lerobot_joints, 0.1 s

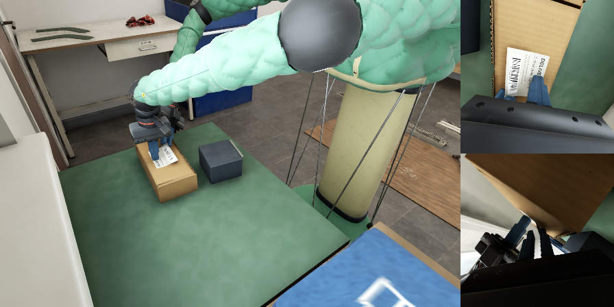R joints 48 63 -81 108 137 -8 -132, 721 -224 839, 49 78 -38, -67 6 -74, 12. L joints 89 3 -118 79 92 -62 -18, 776 -188 829, 3 0 -100, 100 -8 3, 0. Torso joints 748. Base. Camera 974 514 1374, -45 -65 -61, -83 56 1
{"right_j1.pos": 48.0, "right_j2.pos": 63.0, "right_j3.pos": -80.6, "right_j4.pos": 108.3, "right_j5.pos": 137.4, "right_j6.pos": -8.5, "right_j7.pos": -132.4, "right_grip.pos": 11, "left_j1.pos": 89.2, "left_j2.pos": 2.7, "left_j3.pos": -117.9, "left_j4.pos": 79.0, "left_j5.pos": 92.3, "left_j6.pos": -61.9, "left_j7.pos": -18.2, "left_grip.pos": 0, "t1.pos": 748.3, "forward.pos": 0.0, "left.pos": 0.0, "turn_left.pos": 0.0}

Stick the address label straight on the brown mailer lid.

{"right_j1.pos": 46.4, "right_j2.pos": 64.8, "right_j3.pos": -78.6, "right_j4.pos": 109.3, "right_j5.pos": 137.6, "right_j6.pos": -9.5, "right_j7.pos": -132.7, "right_grip.pos": 11, "left_j1.pos": 89.1, "left_j2.pos": 2.6, "left_j3.pos": -118.0, "left_j4.pos": 78.8, "left_j5.pos": 92.3, "left_j6.pos": -61.8, "left_j7.pos": -18.2, "left_grip.pos": 0, "t1.pos": 748.1, "forward.pos": 0.0, "left.pos": 0.0, "turn_left.pos": 0.0}
